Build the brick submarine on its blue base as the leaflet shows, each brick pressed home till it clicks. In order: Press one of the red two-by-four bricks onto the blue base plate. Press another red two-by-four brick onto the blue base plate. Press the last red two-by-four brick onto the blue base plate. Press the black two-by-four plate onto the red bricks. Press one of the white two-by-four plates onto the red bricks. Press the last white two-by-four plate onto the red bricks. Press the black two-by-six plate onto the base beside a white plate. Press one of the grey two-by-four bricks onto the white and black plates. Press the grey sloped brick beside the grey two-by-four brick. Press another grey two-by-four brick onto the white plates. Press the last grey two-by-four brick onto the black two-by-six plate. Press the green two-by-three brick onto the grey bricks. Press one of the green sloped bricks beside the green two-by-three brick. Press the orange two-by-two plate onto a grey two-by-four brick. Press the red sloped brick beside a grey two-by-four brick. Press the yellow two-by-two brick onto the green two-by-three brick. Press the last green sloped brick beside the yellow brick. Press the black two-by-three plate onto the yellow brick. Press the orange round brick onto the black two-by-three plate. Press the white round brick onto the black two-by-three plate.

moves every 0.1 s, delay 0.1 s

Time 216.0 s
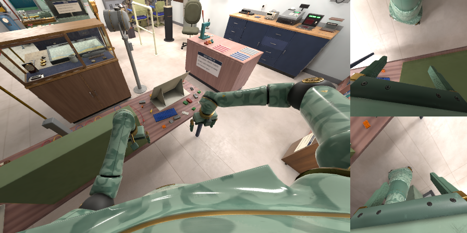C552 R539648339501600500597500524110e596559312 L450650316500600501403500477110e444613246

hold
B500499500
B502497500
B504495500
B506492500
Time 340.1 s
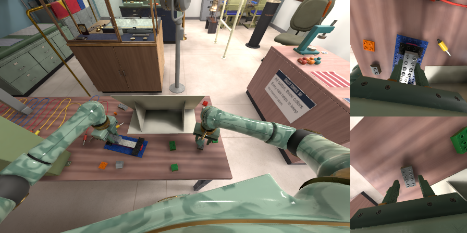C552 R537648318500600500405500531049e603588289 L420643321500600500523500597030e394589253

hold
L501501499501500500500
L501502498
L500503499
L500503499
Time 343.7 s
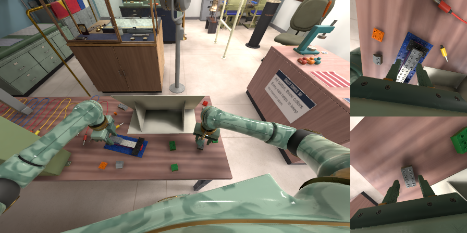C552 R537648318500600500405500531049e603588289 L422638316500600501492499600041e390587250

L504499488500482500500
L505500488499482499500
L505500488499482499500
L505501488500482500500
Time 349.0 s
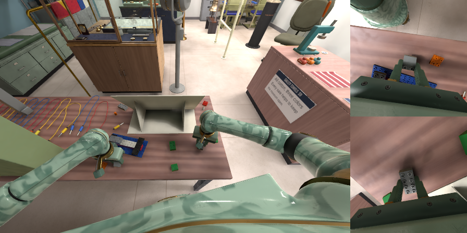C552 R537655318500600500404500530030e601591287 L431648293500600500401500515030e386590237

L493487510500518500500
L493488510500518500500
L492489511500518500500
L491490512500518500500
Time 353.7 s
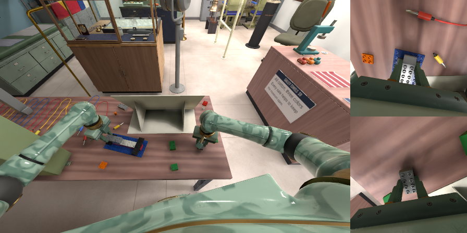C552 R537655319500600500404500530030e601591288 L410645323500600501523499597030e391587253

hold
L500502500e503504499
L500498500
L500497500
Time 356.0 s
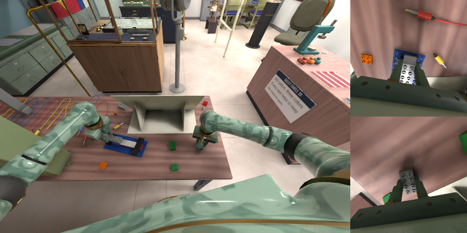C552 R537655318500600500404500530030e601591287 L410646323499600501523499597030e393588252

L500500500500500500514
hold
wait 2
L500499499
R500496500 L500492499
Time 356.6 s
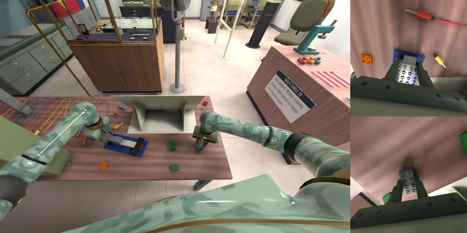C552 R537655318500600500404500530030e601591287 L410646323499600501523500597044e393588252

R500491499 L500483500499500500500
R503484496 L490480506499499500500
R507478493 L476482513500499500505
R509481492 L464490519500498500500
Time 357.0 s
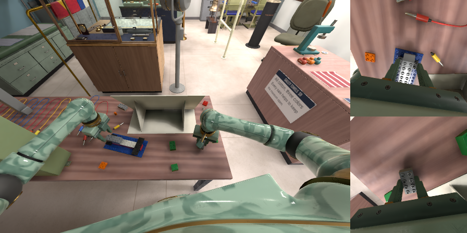C552 R538650317500600500404500530030e604588288 L407639324499600500523500597044e391584254

R509490493 L459499522
R506497495 L462506520500498500500
L470509516
L480509511501499500500
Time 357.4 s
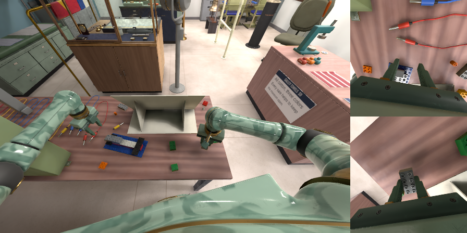C552 R541646315500600500405500530030e607585287 L391640333500600499520501598049e394580262

L489509506
L495506502501499501500
hold
hold
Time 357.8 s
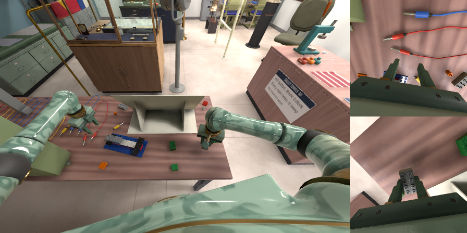C552 R541646315500600500405500530030e607585287 L387643335500600500519500598049e395580264

L500500500
B502501497
B506504491
B511507485
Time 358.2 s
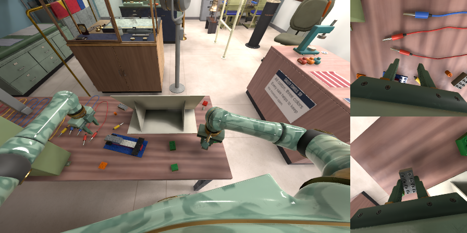C552 R541646315500600500405500530030e607585287 L387643336500600500519500598049e395580265

B515510478
B519513472
B522515468
B525516465
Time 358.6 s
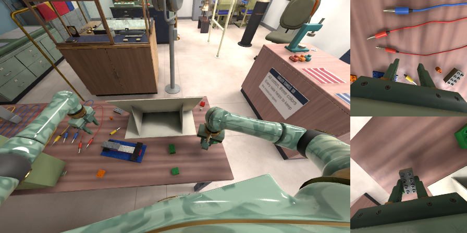C552 R541646315500600500405500530030e607585287 L387643336500600500519500598049e395580266

B526517463
B526518461
B526517462
B524515465
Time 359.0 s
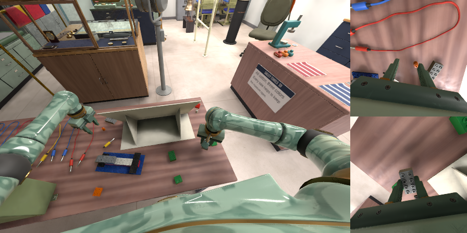C552 R541646315500600500405500530030e607585287 L387643335500600500519500598049e395580266

B521514470
B518512474
B514509480
B510506486
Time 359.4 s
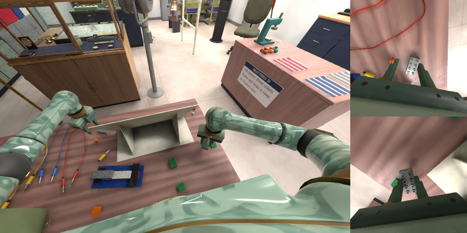C552 R541646315500600500405500530030e607585287 L387643335500600500519500598049e395580265

B505503493
hold
hold
hold
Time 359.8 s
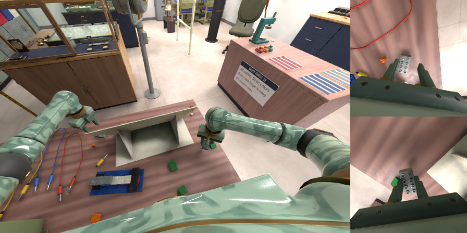C552 R541646315500600500405500530030e607585287 L387643335500600500519500598049e395580264

hold
L511504493
L520508487500499500500
L515509489
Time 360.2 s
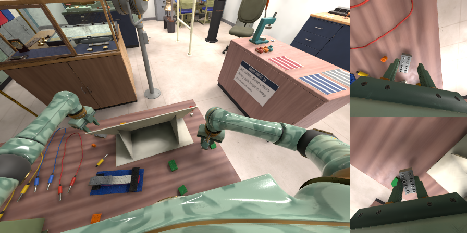C552 R541646315500600500405500530030e607585287 L388643334500600500519500598049e395581262

L505510496
L500515500
L500518500
L501515499
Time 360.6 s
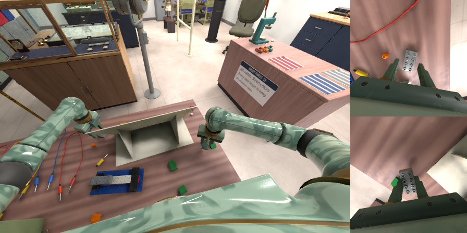C552 R541646315500600500405500530030e607585287 L392650332500600500518500598049e396585260

L500510499
hold
L500501500
hold
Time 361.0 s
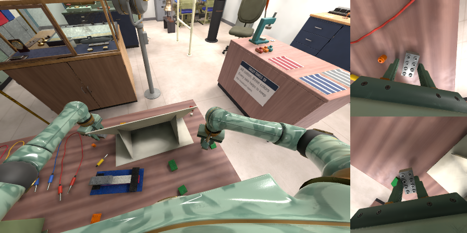C552 R541646315500600500405500530030e607585287 L392654332500600500518500598049e397585260

L500499500500500500460
L500499500500500500460
L500500500500500500460
L500500500500500500490
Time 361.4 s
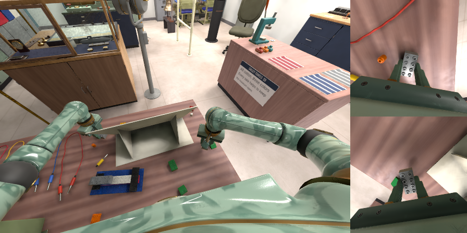C552 R541646315500600500405500530030e607585287 L392654332500600500518500598030e397585261

L500500499500500500490
L500500499500500500490
hold
L500500500
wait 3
L500495500
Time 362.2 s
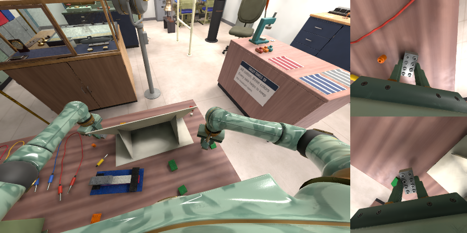C552 R541646315500600500405500530030e607585287 L392654332500600500518500598030e397585261

L500490500
L499484501
L497481502
L493480506
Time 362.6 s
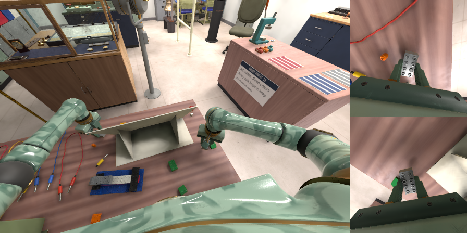C552 R541646315500600500405500530030e607585287 L391648332500600500518500598030e395584260

L491483508
L491489507
L493495505
hold
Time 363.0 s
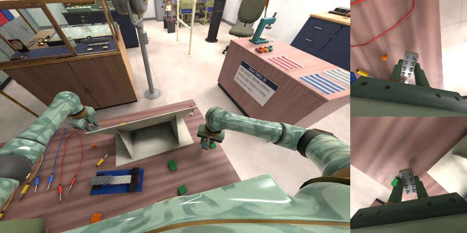C552 R541646315500600500405500530030e607585287 L388643335500600500518500598030e396580264

L499500501
hold
hold
B499500501
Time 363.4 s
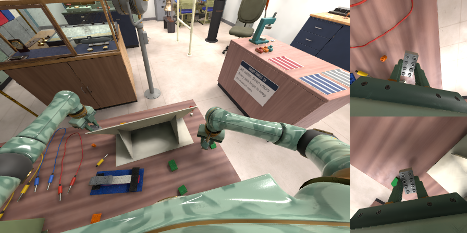C552 R541646315500600500405500530030e607585287 L388643336500600500518500598030e396580264

B495496508
B486489522
B476482537
B469476549
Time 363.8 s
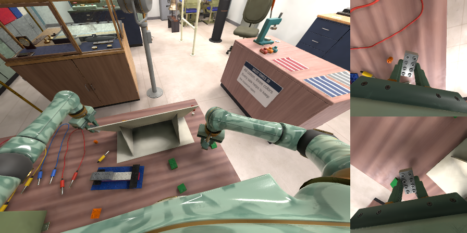C553 R541646314500600500405500530030e608585286 L388643335500600499518501598030e396580266

B465472556
B464471558
B465473556
B469477548
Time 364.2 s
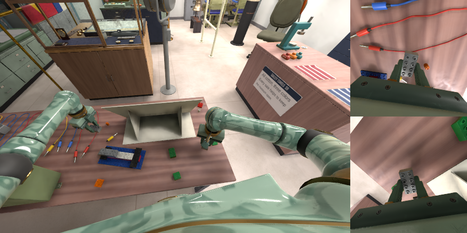C552 R541646315500600500405500530030e607585287 L387643336500600500518500598030e396580264

B477482536
B486489521
hold
hold
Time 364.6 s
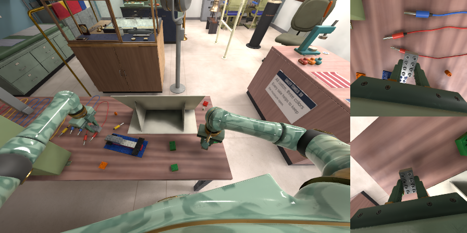C552 R540646315500600500404500530030e607585287 L387643336500600500518500598030e395580264

hold
hold
hold
R496498500500508500500 L507493496
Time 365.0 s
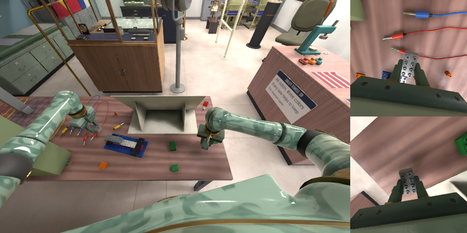C552 R541646315500600500405500530030e607585287 L387643336500600500518500598030e396580264

R490497501500516500500 L515488493500501500500
R485495502500518500500 L526485489
R482494502500518500500 L536485486500502500500
R480493502500519500500 L543488482
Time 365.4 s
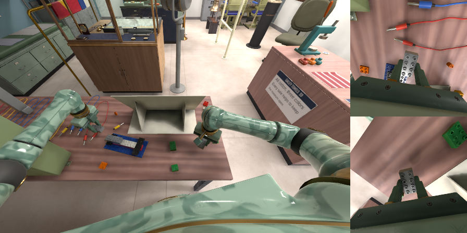C552 R535644316500600500415500553030e602587290 L398637332499600501520499598030e393582259

R477492502500519500500 L547491480499501499500
R476491503500518500500 L549494480499501499500
R477492503500518500500 L551498479499502499500
R477492503500519500500 L550503479
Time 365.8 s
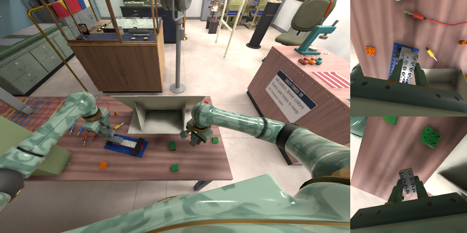C552 R526641317500600500431500572030e596588294 L416635324499600501521499598030e392584256

R477491502500519501500 L548507480499501499500
R477491503500518501500 L539512484
R477491503500518500500 L529515489500502500500
R477492502500519500500 L518514493
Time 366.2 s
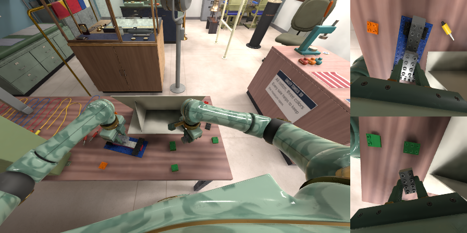C552 R514637318500600500457500590030e584588301 L436639317500600500523500597030e397590255

R477492502500519500500e478500509 L509511496
R476492503499518500500 L503507498
R476493503500518500500 L500505499
R476494503500518501500
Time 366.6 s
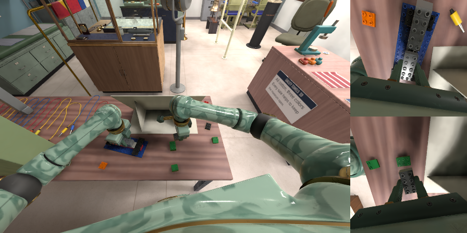C552 R505634319500600500480501598030e577587304 L438643316500600500524500597030e398591255

R477495502500519501500
R480498502500519500500
R484500502500518500500
R490502501500514501500
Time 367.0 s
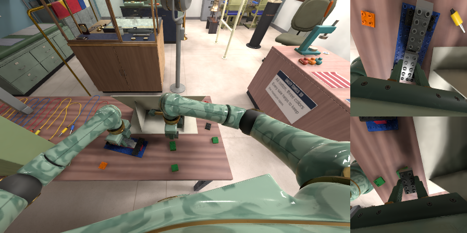C552 R496633321500600500509500600030e568585307 L438643316500600500524500597030e399592255

R495503500500510501500
R498502500500505500500
hold
hold
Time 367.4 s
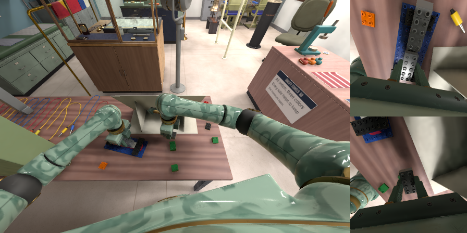C552 R494634321500600500521500598030e565585308 L438643316500600500524500597030e399592255

R500499499500500500500
hold
hold
L500488500
L501476500
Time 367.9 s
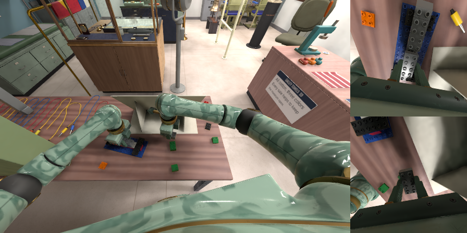C552 R494634321500600500521500598030e565585308 L438643316500600500524500597030e399592255

L500471499
L500473499
L500483500
hold
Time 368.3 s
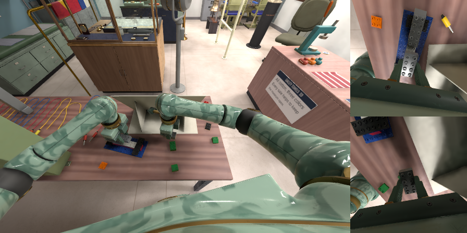C552 R494634321500600500521500598030e565585308 L438631316500600501524499597030e395586257

hold
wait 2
L499500501
L498504502500500499500e503505497
L498519501e507513493
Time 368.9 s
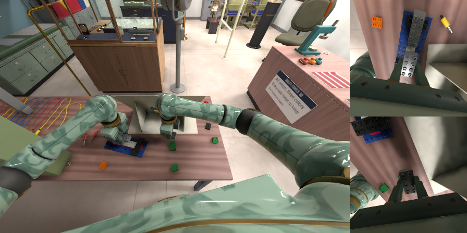C552 R494634321500600500521500598030e565585308 L438631316500600500524500597030e395586258

L499532499e510518490
L500527499
L500516500
L499509500
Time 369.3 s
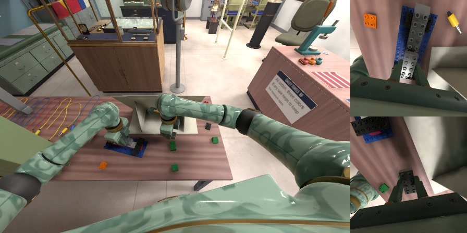C552 R494634321500600500521500598030e565585308 L437642316501600500524500597030e399592255

L499505500
L499502500
L500501500
L500502499
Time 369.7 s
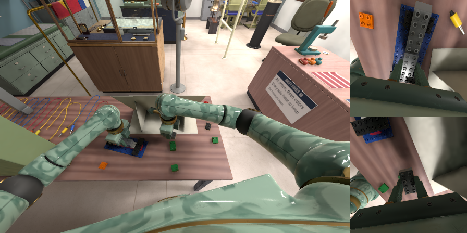C552 R494634321500600500521500598030e565585308 L437644316501600500524500597030e399593254

L500503499
L500505499
L500509499
L500513499
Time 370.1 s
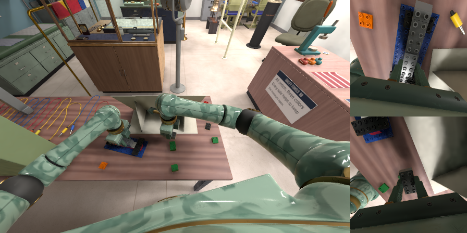C552 R494634321500600500521500598030e564586308 L437645317500600501524500597030e399593255

L500514499
L500512499
hold
L500507499
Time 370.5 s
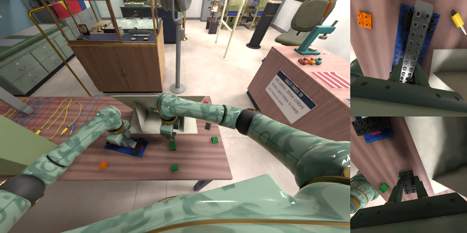C552 R494634321500600500521500598030e564586308 L437646317500600500524500597030e399593255

L500503499
L500502499
hold
hold
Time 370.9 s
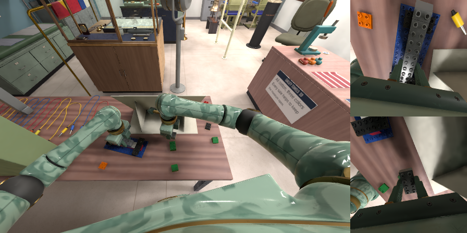C552 R494634321500600500521500598030e564585308 L437646317500600500524500597030e399593254

hold
L500500500500500500500
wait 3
L500500500500500500514
hold
hold
